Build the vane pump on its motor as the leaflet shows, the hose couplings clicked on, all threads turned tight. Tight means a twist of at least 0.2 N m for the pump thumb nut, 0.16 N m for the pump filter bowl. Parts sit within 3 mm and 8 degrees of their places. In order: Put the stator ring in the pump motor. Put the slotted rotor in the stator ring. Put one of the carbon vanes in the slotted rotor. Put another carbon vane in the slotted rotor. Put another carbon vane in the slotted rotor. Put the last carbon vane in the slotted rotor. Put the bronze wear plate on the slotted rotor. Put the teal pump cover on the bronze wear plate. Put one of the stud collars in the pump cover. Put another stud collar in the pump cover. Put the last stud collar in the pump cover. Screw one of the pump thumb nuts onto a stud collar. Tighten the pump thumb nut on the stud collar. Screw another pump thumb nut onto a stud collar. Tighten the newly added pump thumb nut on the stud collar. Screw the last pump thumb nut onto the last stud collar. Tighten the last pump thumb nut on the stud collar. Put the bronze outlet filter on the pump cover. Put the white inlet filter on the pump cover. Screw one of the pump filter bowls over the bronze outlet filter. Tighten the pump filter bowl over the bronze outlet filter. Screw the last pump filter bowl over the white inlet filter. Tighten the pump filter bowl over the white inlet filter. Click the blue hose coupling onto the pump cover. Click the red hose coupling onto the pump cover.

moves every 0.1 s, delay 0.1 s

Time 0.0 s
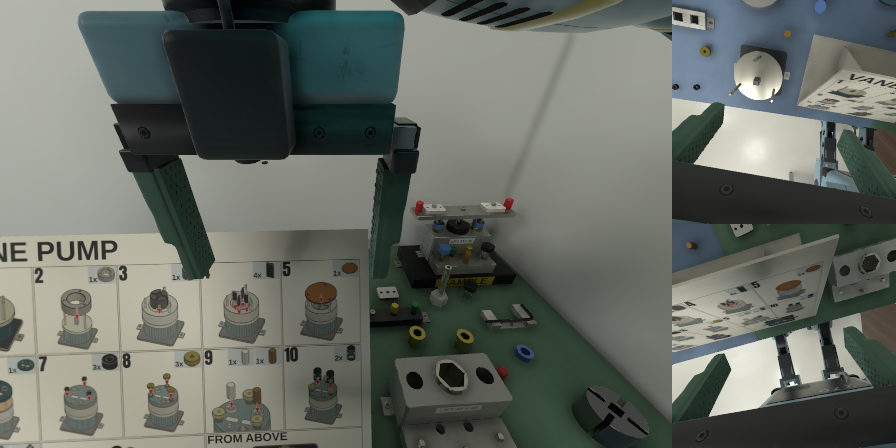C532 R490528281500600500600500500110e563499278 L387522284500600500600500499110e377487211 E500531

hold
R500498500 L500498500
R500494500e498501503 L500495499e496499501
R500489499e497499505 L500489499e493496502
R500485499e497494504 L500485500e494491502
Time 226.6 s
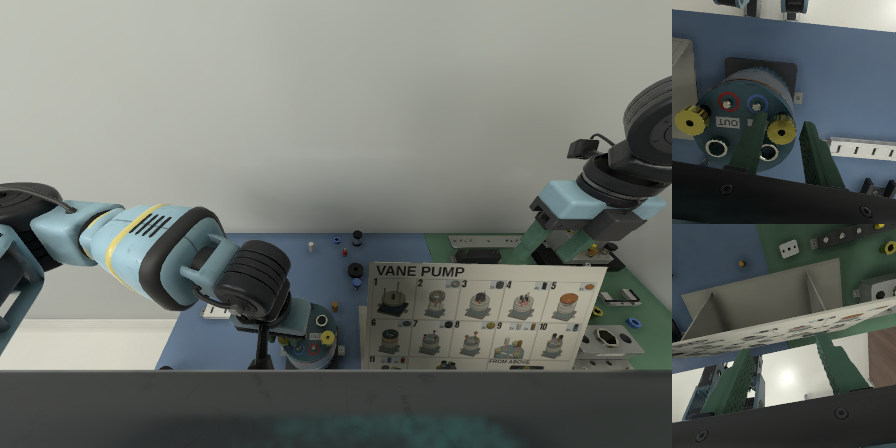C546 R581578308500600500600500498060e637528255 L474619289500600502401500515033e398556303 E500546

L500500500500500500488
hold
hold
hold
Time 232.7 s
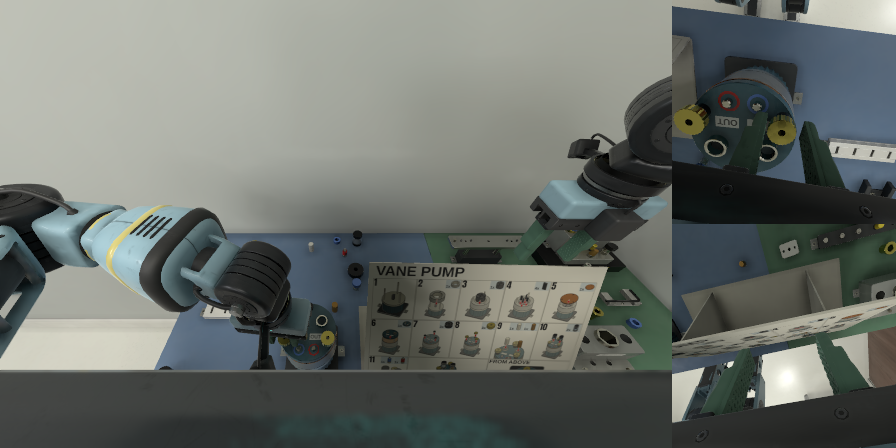C546 R581578307500600500600500498060e637528255 L474619289500600502401500515032e398557303 E500546

hold
hold
L498500500500503501500
L498500500500523501500e501492502
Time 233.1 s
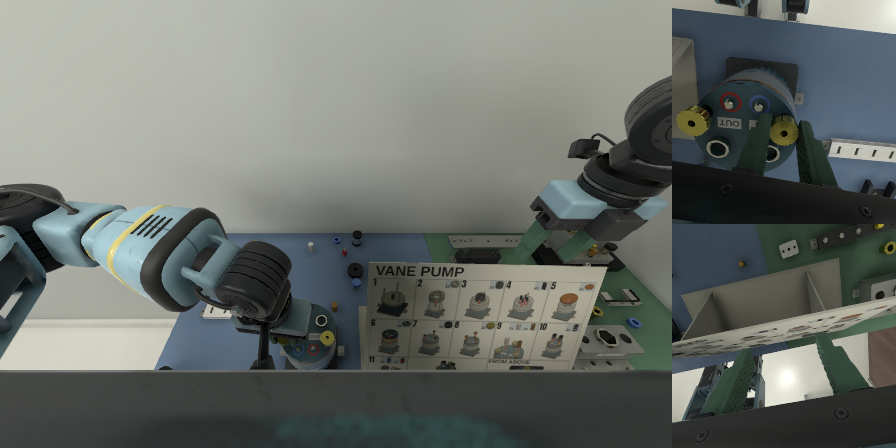C546 R581578307500600500600500498060e637528255 L475619289501600502401500516024e398556303 E500546

L498500500500544501500
L498500500500554501500
L498500500501556501500e502489502
L498500500501556501500
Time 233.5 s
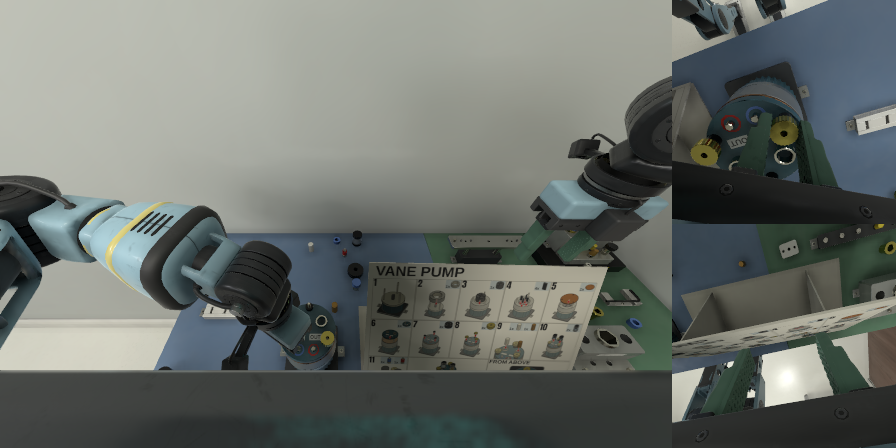C546 R581578307500600500600500498060e637528255 L474619289501600501430500572024e399552304 E500546

L498500500501556501500
L498500500501556501500e503488502
L498500500501556501500
L498500500501556502500
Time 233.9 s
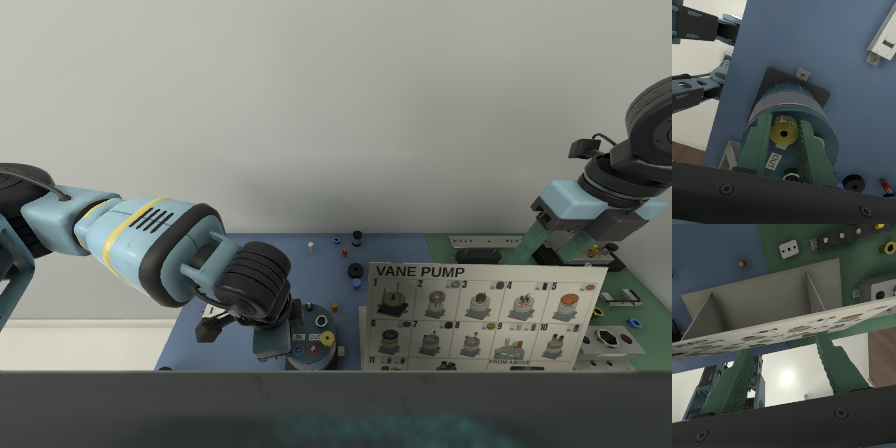C546 R581578307500600500600500498060e637528255 L474619289501600501506499600024e399548304 E500546

L498500500501556501500e504489501
L499500500501556501500
L499500500501557501500
L499500500501556501500e503489501
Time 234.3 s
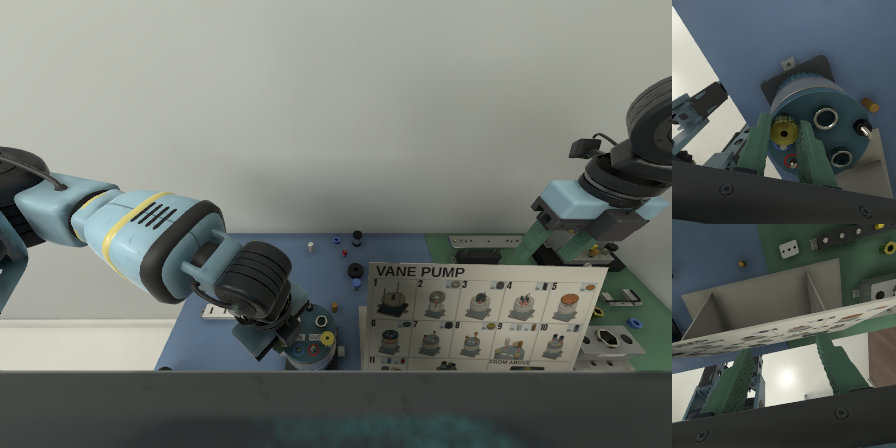C546 R581578307500600500600500498060e637528255 L474619289500600501578499562024e401544305 E500546

L499500500501555501500
L499500500501556501500
L499500500500556501500e503490501
L499500500500555501500
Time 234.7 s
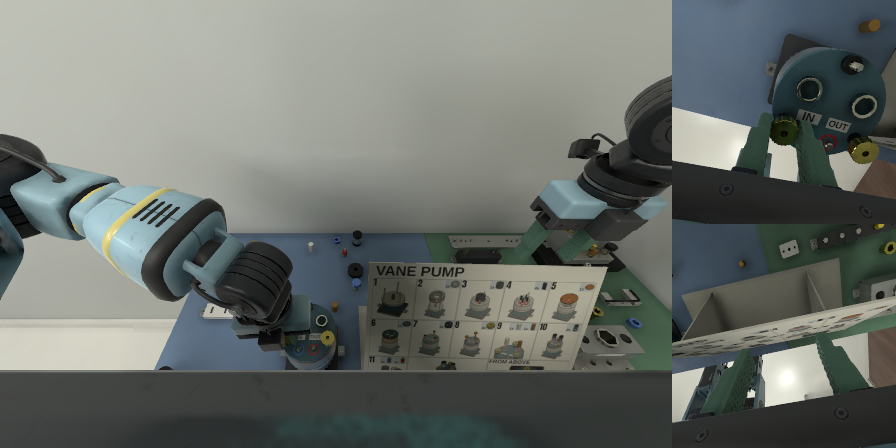C546 R581578307500600500600500498060e637528255 L474620289500600502598500483024e402540305 E500546

L499500500501555501500
L499500500501555501500e504490501
L499500500501555501500
L499500500501555501500
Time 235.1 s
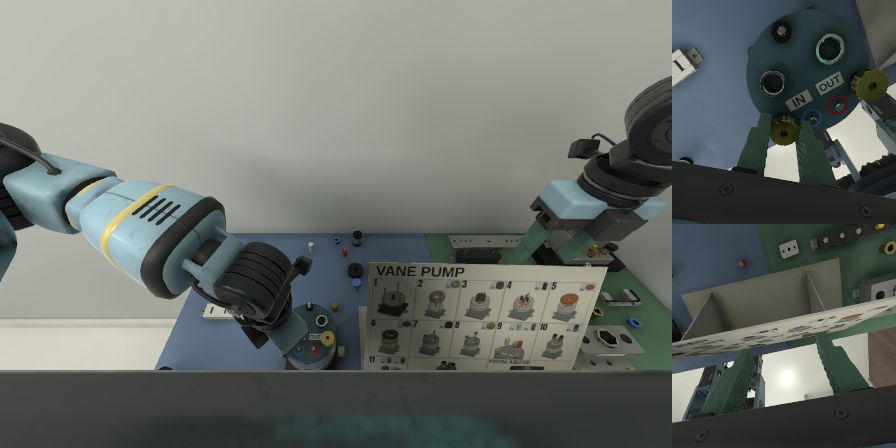C546 R581578307500600500600500498060e637528255 L474620289501600501554501416024e403536305 E500546

L499500500501552501510e505490501
L499500500501533501508
hold
L500499501
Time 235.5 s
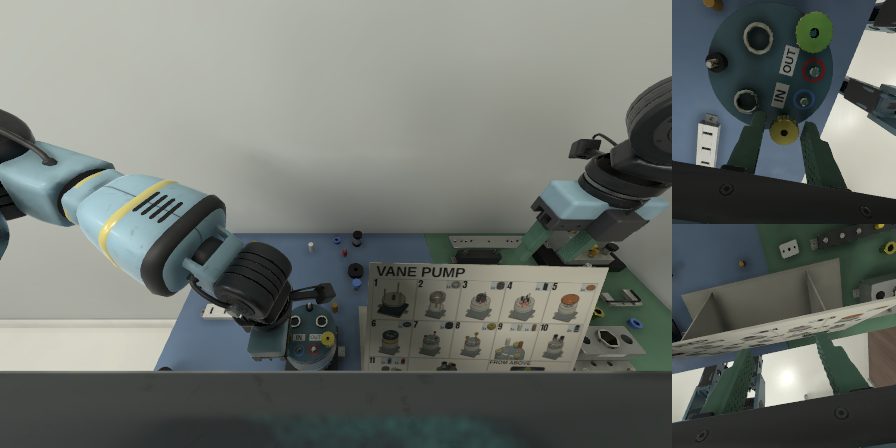C546 R581578307500600500600500498060e637528255 L474620289500600501496501400032e405534305 E500546

hold
hold
hold
L500500500500477500500
L500500500500454500500
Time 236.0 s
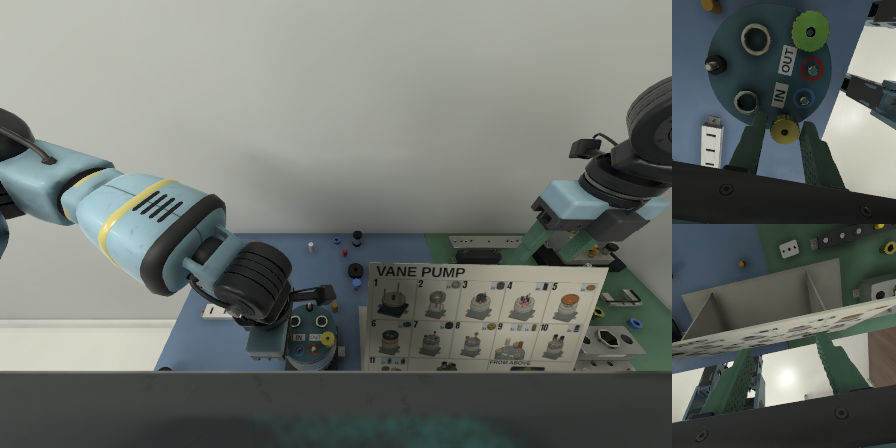C546 R581578307500600500600500498060e637528255 L474619289500600502501502400032e405534305 E500546

L500500500499446499500
L500500500499445499500e496508499
L500501500500444499500
L500501500500445500500
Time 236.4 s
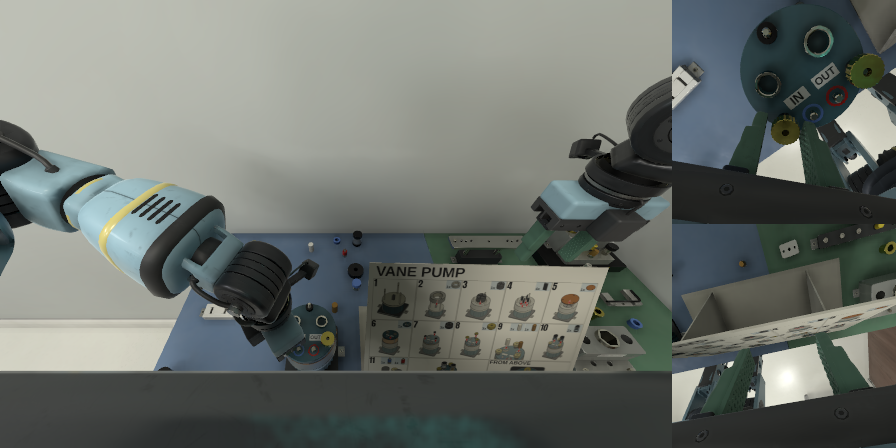C546 R581578307500600500600500498060e638528255 L474619289500600502573501432032e403538305 E500546

L500500500499445499500
L500500500499445499500e497506499
L500500499500445499500
L500500500500445500500
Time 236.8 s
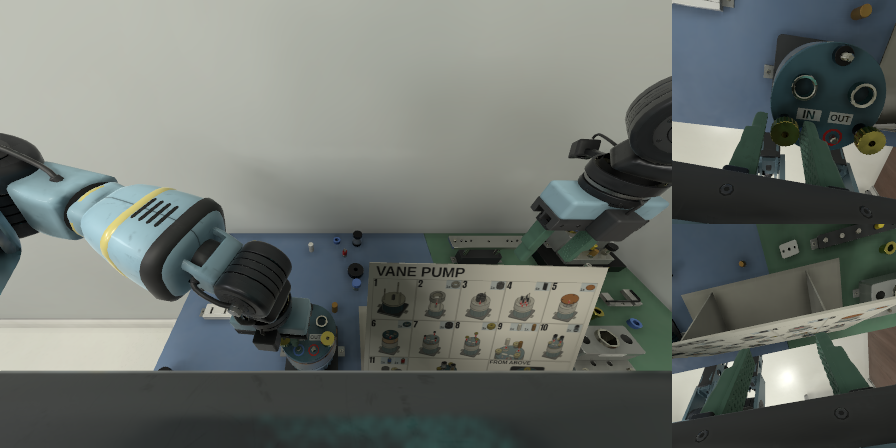C546 R581578307500600500600500498060e638528255 L474620289500600502600500509032e402542305 E500546

L500500500499445500500
L500500500499445499500
L499500500500444499500e497507499
L499500500500444500500
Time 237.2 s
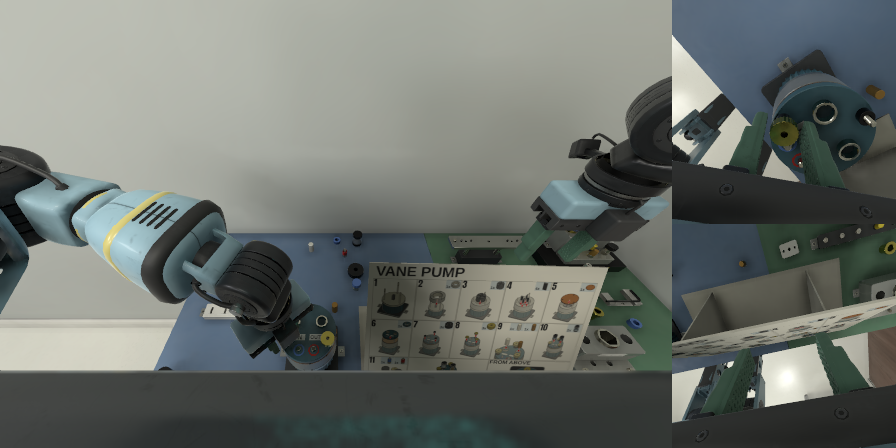C546 R581578307500600500600500498060e637528255 L474619289500600501560499580032e400546305 E500546

L500500500500445500500
L500500500500445499500
L500501500500445499500e497508498
L500501500500445499500
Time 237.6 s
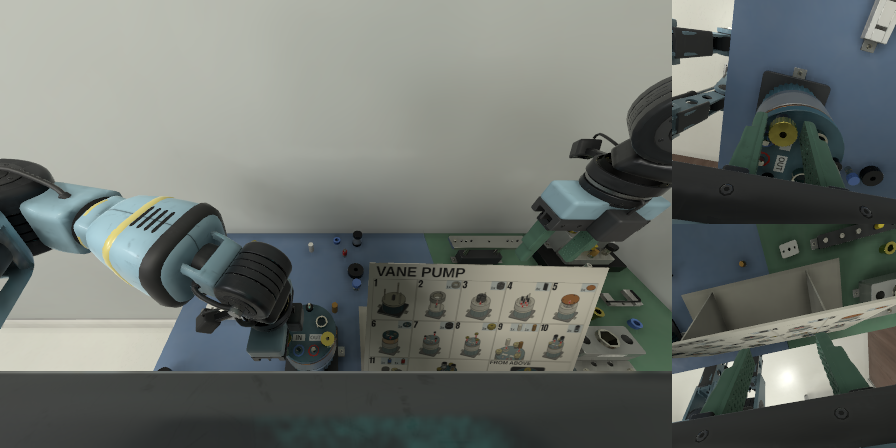C546 R581578307500600500600500498060e637528255 L474619289500600502491498600032e399549304 E500546

L500500500499445500500
L500500500499445500500
L500500500500445500500e499508498
L500500500500449499500
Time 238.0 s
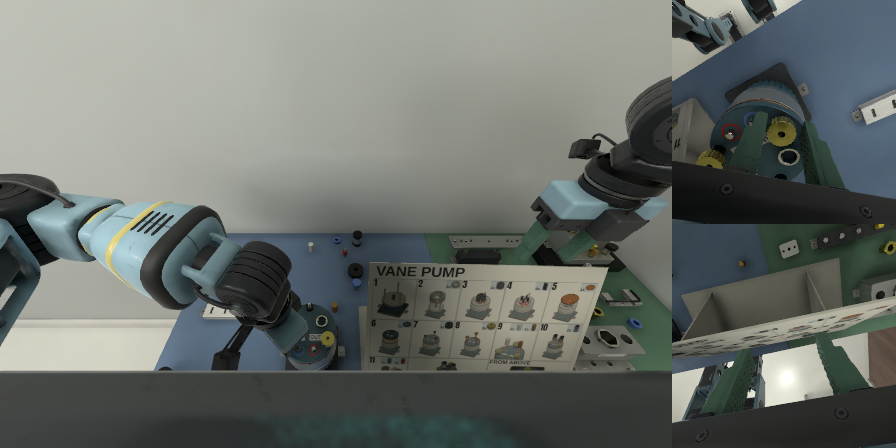C546 R581578307500600500600500498060e637528255 L474620289500600501414499552032e398555303 E500546

L500500500500468499500
L500501500500489500500
L500500500
L500500500500500500488
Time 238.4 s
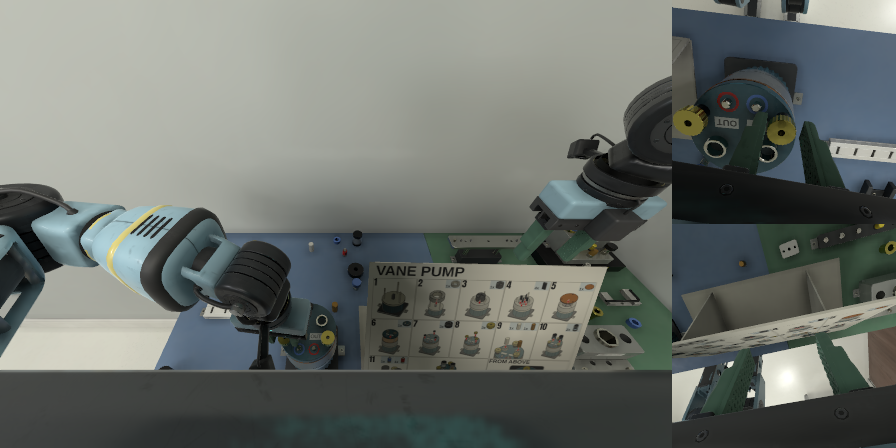C546 R581578308500600500600500498060e637528255 L474620290500600502401500515032e398556303 E500546

hold
hold
hold
L498500500500504501500
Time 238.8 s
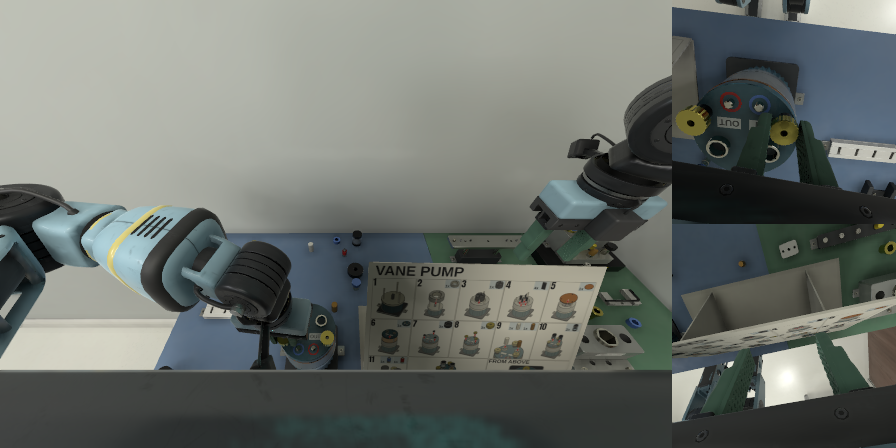C546 R581578308500600500600500498060e637528255 L474620289501600502401501515025e398556303 E500546

L498500500500523501500
L498500500500544501500e501490503
L498500500501554501500
L498500500501556501500
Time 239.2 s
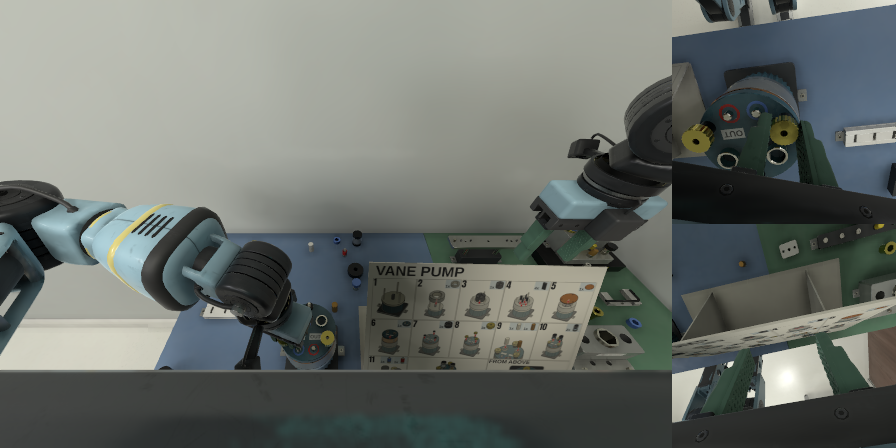C546 R581578307500600500600500498060e637528255 L475620289501600501417500555025e398553303 E500546

L498500500501556501500e503488502
L498500500501556501500
L498500500501556502500
L498500500501556502500e503488501
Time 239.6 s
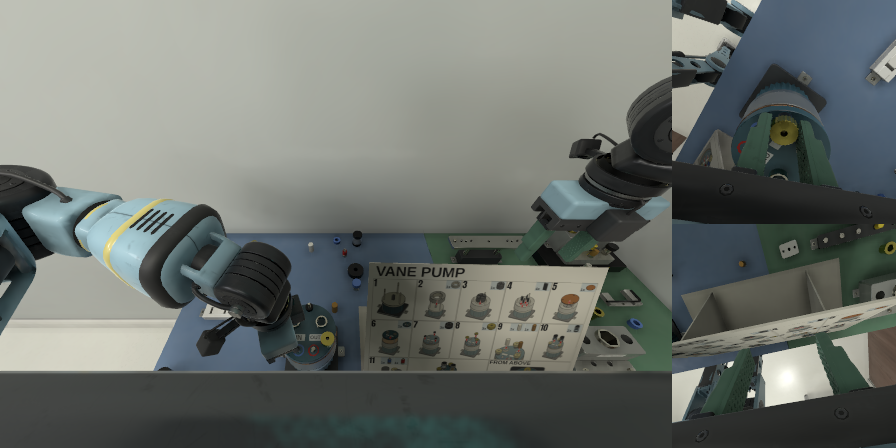C546 R581578307500600500600500498060e637528255 L475620289501600501475499597025e399550304 E500546

L498500500501556501500
L498500500501556501500
L498500501501556501500e503489502
L498500501501556501500
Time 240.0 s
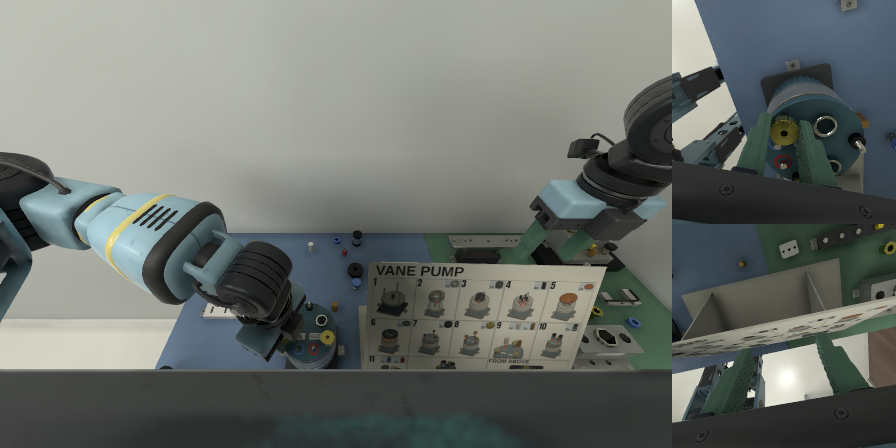C546 R581578308500600500600500498060e637528255 L474620289501600501563499577025e401545305 E500546

L498500501501557501500
L499500501501557501500e504489501
L499500501501556501500
L499500501501556501500
